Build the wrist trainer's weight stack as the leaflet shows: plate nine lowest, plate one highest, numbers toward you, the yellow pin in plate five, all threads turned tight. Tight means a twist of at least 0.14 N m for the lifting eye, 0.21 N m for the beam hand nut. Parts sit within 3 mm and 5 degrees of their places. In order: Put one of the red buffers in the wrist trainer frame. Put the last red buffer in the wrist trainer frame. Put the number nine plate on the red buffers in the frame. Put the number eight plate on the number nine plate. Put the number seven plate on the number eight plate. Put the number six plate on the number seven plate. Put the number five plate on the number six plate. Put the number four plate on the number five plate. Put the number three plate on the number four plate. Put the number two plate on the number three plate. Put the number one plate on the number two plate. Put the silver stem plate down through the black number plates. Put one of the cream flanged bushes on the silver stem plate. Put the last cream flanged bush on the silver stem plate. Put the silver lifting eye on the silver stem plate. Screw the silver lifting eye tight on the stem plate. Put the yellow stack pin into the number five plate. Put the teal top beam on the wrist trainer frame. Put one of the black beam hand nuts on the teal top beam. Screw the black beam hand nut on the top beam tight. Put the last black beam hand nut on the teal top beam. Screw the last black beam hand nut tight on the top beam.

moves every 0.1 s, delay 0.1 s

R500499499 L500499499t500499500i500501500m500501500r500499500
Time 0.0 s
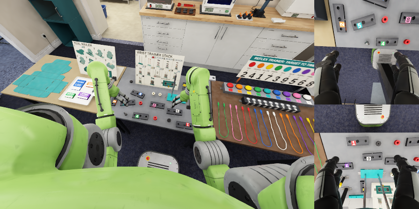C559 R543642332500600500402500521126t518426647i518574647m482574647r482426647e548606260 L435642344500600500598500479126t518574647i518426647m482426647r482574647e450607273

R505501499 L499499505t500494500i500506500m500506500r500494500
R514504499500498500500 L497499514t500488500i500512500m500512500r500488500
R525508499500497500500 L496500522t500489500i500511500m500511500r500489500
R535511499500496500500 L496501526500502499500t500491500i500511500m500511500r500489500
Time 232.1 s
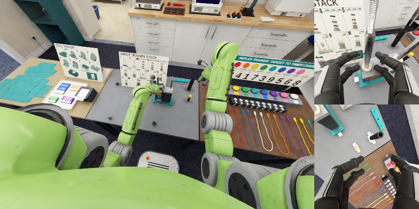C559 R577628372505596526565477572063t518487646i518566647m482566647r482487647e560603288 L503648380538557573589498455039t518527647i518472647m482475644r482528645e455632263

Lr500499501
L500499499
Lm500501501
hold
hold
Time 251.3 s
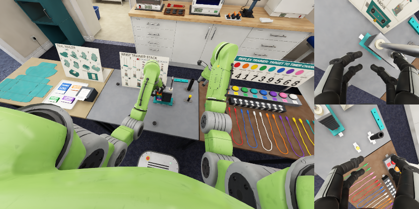C559 R578628373505596526565477572063t518487646i518566647m482566647r482487647e561604290 L499649368508598521590484541072t516570647i518482646m482482647r482518646e469628295

L509500517501505502500t511525486
L512500515t512525486
L515500514
L516499513
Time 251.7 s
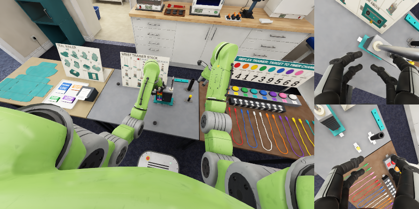C559 R578628373506596527565476572063t518487646i518566647m482566647r482487647e562604291 L500649370509597522594484532070t517568648i518482646m482482647r482518646e471628297

Lt511525487
Lt511525487
hold
L513500512t511525487
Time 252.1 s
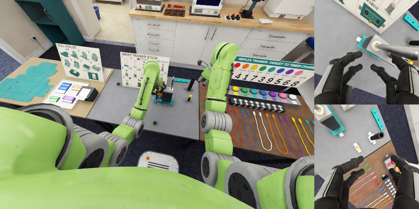C559 R579628373506596527565476572063t518487646i518566647m482566647r482487647e563604291 L501649371511597523593483531067t517565648i518482646m482482647r482518646e471628297

L510500510
L508500507t511525487
L505500505t511525487
L503499503t510525487
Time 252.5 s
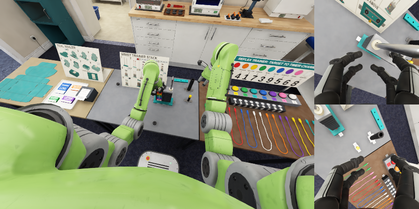C559 R578628373505596526565477572063t518487646i518566647m482566647r482487647e562604290 L500649369510597522593483532068t519567647i518482646m482482647r482518646e470629295

L502498501t508525487
L500498500t505523488
L499497499t501520490
L498496497t497515494
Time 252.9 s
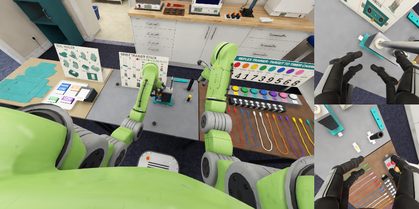C559 R578629372505596526565477572063t518487646i518566647m482566647r482487647e561604289 L498650366508597521593485533076t522574644i518482646m482482647r482518646e468629292

L500495497t493507498
Lt491499502
L502496498t492494504
Lt496493504
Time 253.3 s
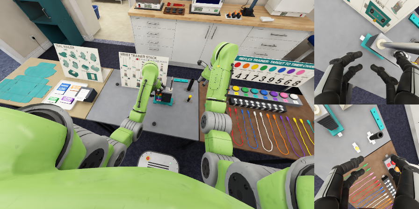C559 R577629371505596526565477572063t518487646i518566647m482566647r482487647e560604288 L497649365507598521592486536077t514576645i518482646m482482647r482518646e467629290

Lt501494503
Lt507495502
Lt509499499
L500499501t504501498
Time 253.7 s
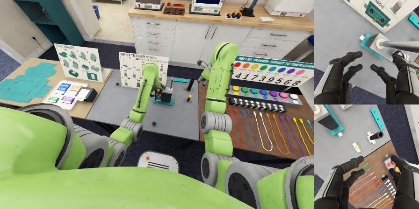C559 R577629372505596526565477572063t518487646i518566647m482566647r482487647e560604288 L497649365507597521592486536071t518570648i518482646m482482647r482518646e467629291

L500499504t500503497
L500499506t498508496
L501499507t498513494
L502499506t499516493
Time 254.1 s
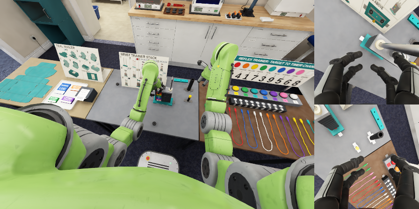C559 R577629372505596526565477572063t518487646i518566647m482566647r482487647e560604288 L497649367507597521593486535072t517571646i518482646m482482647r482518646e468628292

L504499506t501512495
L506499505t503508498
L507498505t505504500
L507499504t507502500
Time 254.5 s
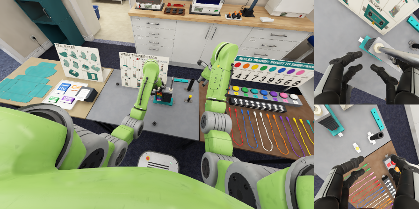C559 R578629372505596526565477572063t518487646i518566647m482566647r482487647e561604288 L498649369507597521592486535075t517573646i518482646m482482647r482518646e469628294

L507500505t508506498
L507501504t503505498
L505499503t497500500
L504498501t495495501
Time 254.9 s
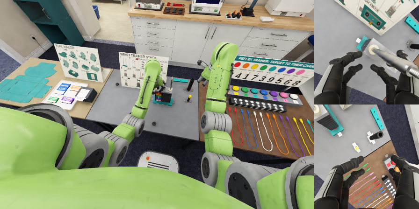C559 R577629371505596526565477572063t518487646i518566647m482566647r482487647e560604288 L500650370507598521592486535080t524578645i518482646m482482647r482518646e469627295

L504498499t495494501
L504500498t498496501
L503501496t498498500
L503501494t498502500
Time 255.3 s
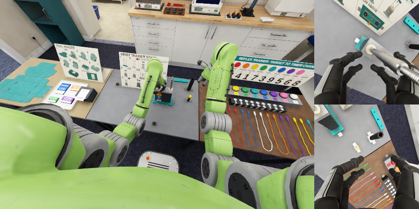C559 R577629371505596526565477572063t518487646i518566647m482566647r482487647e560604288 L502649371507597521592486536074t519572646i518482646m482482647r482518646e471626296

L502501492t497505499
L502501492t497503500
L502500492t497502500
L502500492t498499501
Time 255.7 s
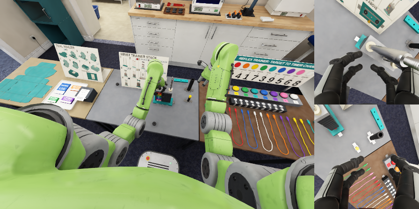C559 R577629371505596526565477572063t518487646i518566647m482566647r482487647e560604288 L503650369507597522592485536080t517578645i518482646m482482647r482518646e470627294

L502500492t500495502
L502500493t503491503
L501500494t505487503
L500500495t505487502
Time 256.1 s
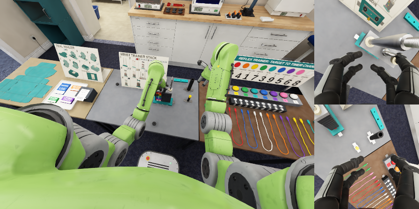C559 R577629372505596526565477572063t518487646i518566647m482566647r482487647e560604288 L504650366507597522592485536076t519574646i518482646m482482647r482518646e470628293

Lt503489502
Lt500493502
Lt497497502
Lt493498503
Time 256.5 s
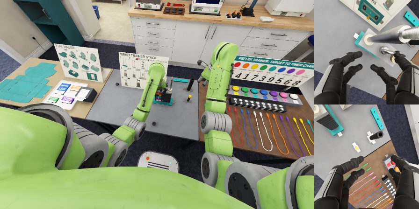C559 R577629371505596526565477572063t518487646i518566647m482566647r482487647e560604288 L504650366507597522592486535073t521572646i518482646m482482647r482518646e470628292

L497499497t491496503
L497499495t492498502
L498498494t498503499
L499498494t504504498
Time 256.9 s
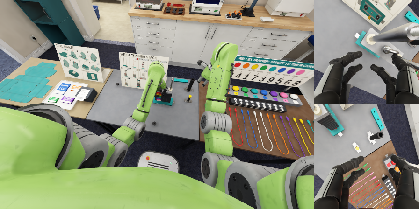C559 R577629372505596526565477572063t518487646i518566647m482566647r482487647e560604288 L504650365507597521592486535072t512570648i518482646m482482647r482518646e470628292

L498498494t506501499
L496499495t505498499
L495499496
L494499496t501499500
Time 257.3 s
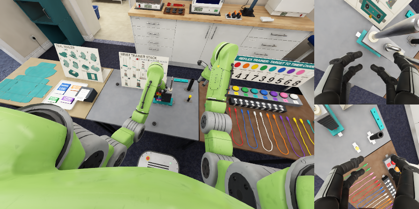C559 R577629372505596526565477572063t518487646i518566647m482566647r482487647e560604288 L503649363507597522592486535073t518571646i518482646m482482647r482518646e470628290

L494499497
L493500498
L493500498
L494499499
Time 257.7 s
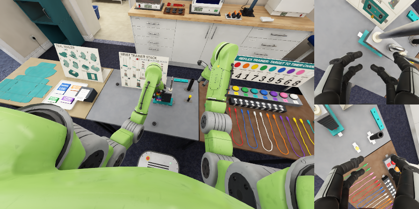C559 R577629372505596526565477572063t518487646i518566647m482566647r482487647e560604288 L500649362507597521592486536073t518571647i518482646m482482647r482518646e468629289

L494499500
L494499501
L494500502
L495499503
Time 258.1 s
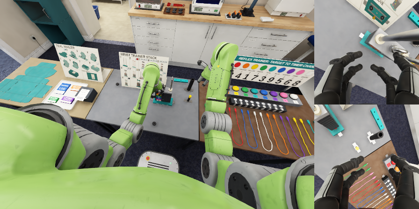C559 R577629372505596526565477572063t518487646i518566647m482566647r482487647e560604288 L498649363507597521592486535073t518571647i518482646m482482647r482518646e467629289

L496499504
L497499504t500502499
L498499505t501506498
L498499506t502509497
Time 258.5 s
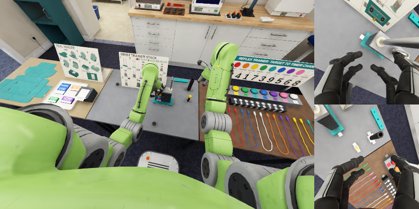C559 R577629372505596526565477572063t518487646i518566647m482566647r482487647e560604288 L497649364507597521593486535073t517572646i518482646m482482647r482518646e467629290

L500499507t504510496
L502499506t504510496
L503498506t505509496
L504498507t504508496
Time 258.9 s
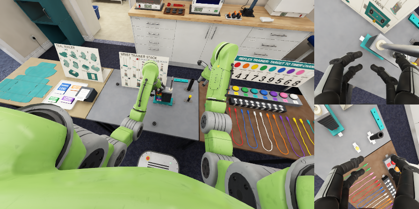C559 R578629372505596526565477572063t518487646i518566647m482566647r482487647e561604288 L497650367507598521593486535077t519575646i518482646m482482647r482518646e468628292

L500499499500499500500
Lt504509495
Lt502508495
Lt500506496
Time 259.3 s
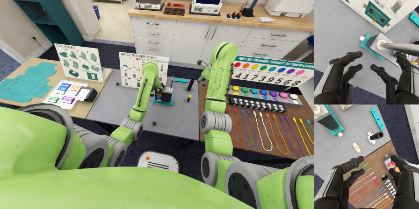C559 R577629372505596526565477572063t518487646i518566647m482566647r482487647e560604288 L497650366507598521593486534078t520576645i518482646m482482647r482518646e468628292

Lt499505497
Lt498503499
L502497503501498499500t498501500
L501498507501496499500t498500502
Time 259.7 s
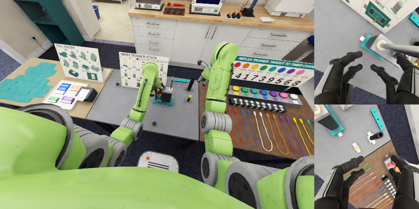C559 R577629372505596526565477572063t518487646i518566647m482566647r482487647e561604288 L497650366507598521593486535078t518576644i518482646m482482647r482518646e468628292

L502499508501493499500t500499502
L505500505501488500500t505501501
L508501502500482500500t512503499
L511502502500475500500t512507496
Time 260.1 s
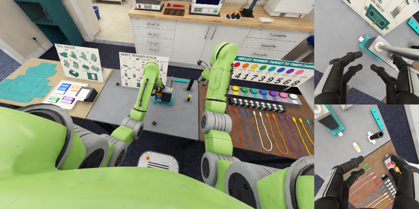C559 R577628372505596526565477572063t518487646i518566647m482566647r482487647e560604290 L498649368506597523589484542073t512571648i518482646m482482647r482518646e468628294

L513503502500470500500t511511493
L515503504500466500500t511509493
L515503507499466500500t511512492
L512502510498468500500t511521490
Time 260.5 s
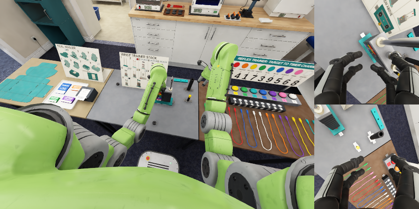C559 R578628373505596527565477572063t518487646i518566647m482566647r482487647e561604291 L504650366501596527570480569065t514564648i518482646m482482647r482518646e471628293

L508503511498473501500t511526489
L503503513497479502500t510526490
L500502514497485502500
hold
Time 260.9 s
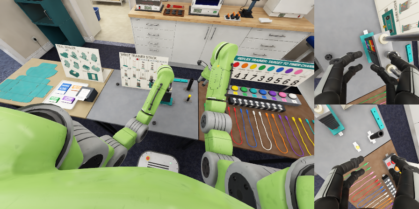C559 R577628373505596527565477572063t518487646i518566647m482566647r482487647e560604292 L508650365495596527550479584063t514561647i518482646m482482647r482518646e474627293

L497502515t510526489
L498503514
L501503513
L502502512t510525490
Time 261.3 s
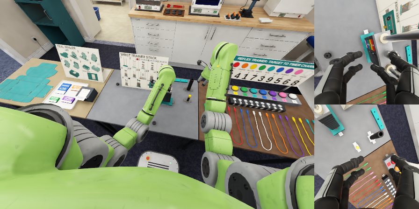C559 R577628373505596527565477572063t518487646i518566647m482566647r482487647e560604291 L509650364494596527548479585062t515560647i518482646m482482647r482518646e474626292

L503502511t510525490
L504502510t510524490
L503502510t510524490
L501501511497496501500t507523491
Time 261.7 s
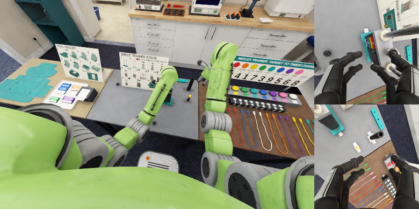C559 R577628373505596526565477572063t518487646i518566647m482566647r482487647e560604291 L511650363493596527546479586060t521559647i518482646m482482647r482518646e476626291

Lt502522493
Lt497520494
Lt492519495
L496501511497501501500t490517496
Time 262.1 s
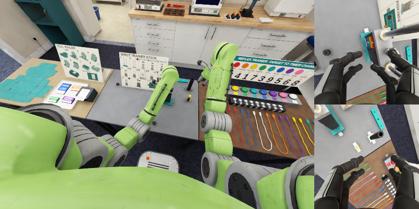C559 R577628373505596526565477572063t518487646i518566647m482566647r482487647e560604290 L511650363493596526545480587058t520556646i518482646m482482647r482518646e476625291

L495502512497507501500t492515496
L494502513497515501500t497516497
L493503514496521501500t504517497
L492503516496524501500t509519497
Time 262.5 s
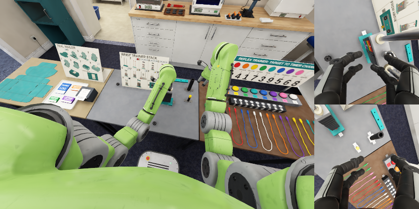C559 R578628373505596526565477572063t518487646i518566647m482566647r482487647e561604290 L509649365495596527556480580051t512549647i518482646m482482647r482518646e476626292

L491503517496525502500t509522496
L490503519496525502500t509525495
L490502520497524502500t509526494
L494501517497522501500t507526493
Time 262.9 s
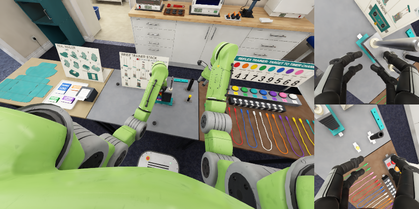C559 R578628373505596526565477572063t518487646i518566647m482566647r482487647e561604290 L504649370503597525581483556056t522554646i518482646m482482647r482518646e473627294

L495499508498518502500t500513497
L496497501499511501500t495499504
Lt493494506
L498498497500501500500t495497504
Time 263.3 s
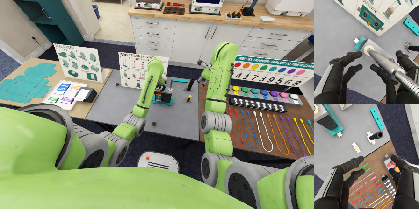C559 R577629371505596526565477572063t518487646i518566647m482566647r482487647e560604288 L502649371506597522592486537072t521571645i518482646m482482647r482518646e470625296

hold
Lt499503500
Lt498504500
Lt499504500
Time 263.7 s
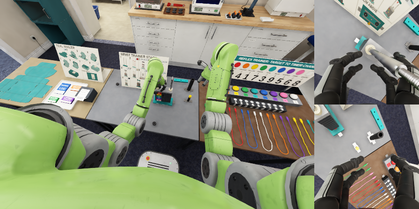C559 R577629372505596526565477572063t518487646i518566647m482566647r482487647e560604288 L502650372506597521592486537074t519572646i518482646m482482647r482518646e471625296

L499500498500501500500t500499500
L499501497500502500500t501496500
L500502496
L501502495t500498500
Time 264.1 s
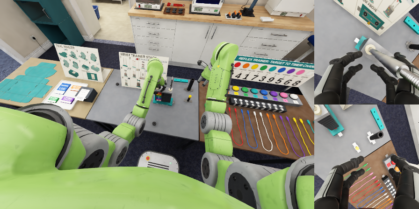C559 R577629371505596526565477572063t518487646i518566647m482566647r482487647e560604288 L502650371507597521592486536075t519573645i518482646m482482647r482518646e470626296

L501502493t499500501
L501501492t499501501
L502501491t498498502
L502501492t498498502
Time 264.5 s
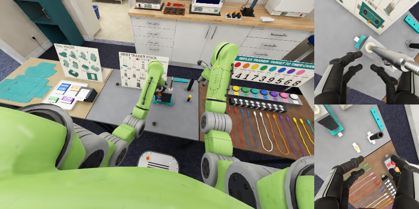C559 R577629371505596526565477572063t518487646i518566647m482566647r482487647e560604288 L503650369507597522592485536078t519577645i518482646m482482647r482518646e470626294

L501501493t498496503
L501500494t499496502
L501500494t501495501
L501499495t503496499
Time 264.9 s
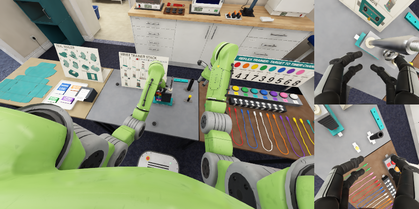C559 R577629372505596526565477572063t518487646i518566647m482566647r482487647e560604288 L504651367507597521592486535075t517573647i518482646m482482647r482518646e470627293

Lt504500496
Lt503504495
Lt500502499
Lt498499502
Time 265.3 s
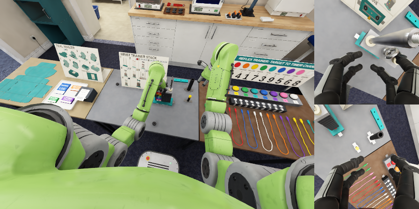C559 R577629372505596526565477572063t518487646i518566647m482566647r482487647e560604288 L504651366507597521592486536075t521573643i518482646m482482647r482518646e470627292

L500499498
L499499496t499498502
L499498494
L498498493
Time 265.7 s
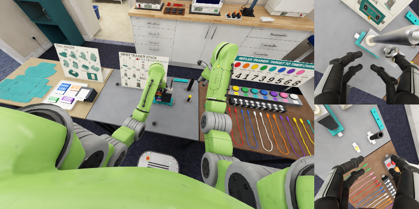C559 R577629372505596526565477572063t518487646i518566647m482566647r482487647e560604288 L504650365507597521592486535073t519571646i518482646m482482647r482518646e470627291

L497498493
L496499494
L495500495
L495500497
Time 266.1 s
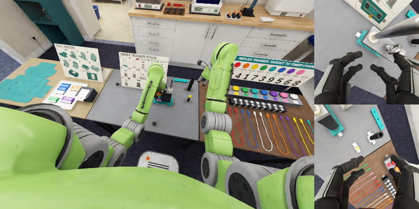C559 R577629372505596526565477572063t518487646i518566647m482566647r482487647e560604288 L503650363507597521592486536073t519571647i518482646m482482647r482518646e469628289

L494499497
L494499497
L493499498
L493499499t500502499
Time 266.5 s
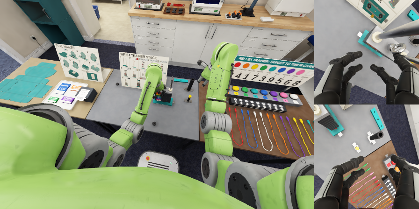C559 R577629372505596526565477572063t518487646i518566647m482566647r482487647e560604288 L501650362507597521592486535073t519571646i518482646m482482647r482518646e468628289

L493499500t500504499
L493499501t500505499
L493499502t500504499
L494499503t501501500
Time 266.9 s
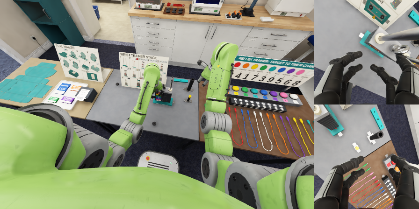C559 R577629372505596526565477572063t518487646i518566647m482566647r482487647e560604288 L498650363507598521593486535080t518578644i518482646m482482647r482518646e467628288

L495499505t502497501
L496499506t504494502
L498499506t504492502
L499499506t504492502
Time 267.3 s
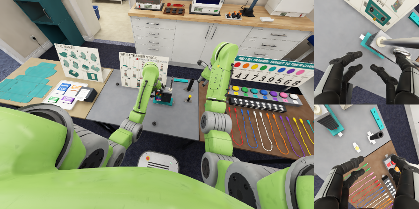C559 R577629372505596526565477572063t518487646i518566647m482566647r482487647e560604288 L497650365507598521593486535077t519575645i518482646m482482647r482518646e467628290

L499499506
L499499507t501499501
L499500507t500505499
L500501507t499508498
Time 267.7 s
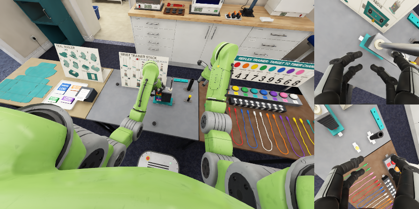C559 R577629372505596526565477572063t518487646i518566647m482566647r482487647e560604289 L497650367507597521593486534072t519570647i518482646m482482647r482518646e467628292

L502501508t501512496
L499500500500500500500t503514494
L499501498500499500500t506517491
Lt508516490
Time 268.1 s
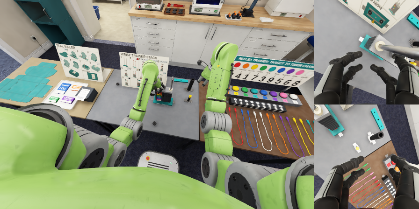C559 R578629372505596526565477572063t518487646i518566647m482566647r482487647e561604289 L497650367508597522593485533078t518577645i518482646m482482647r482518646e468628292

L503498501t508512491
Lt507509493
Lt506506496
L503496503500497500500t504504499
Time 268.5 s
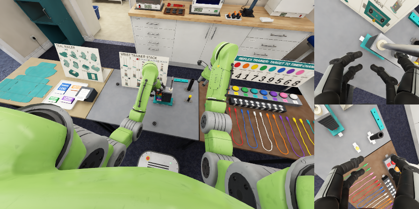C559 R578628372505596526565477572063t518487646i518566647m482566647r482487647e561604289 L497651367507597521594486532079t521577643i518482646m482482647r482518646e467628292

Lt501499502
L502497504500496500500t499495504
L502498508500493500500t497495504
L502499510500489500500t497498502
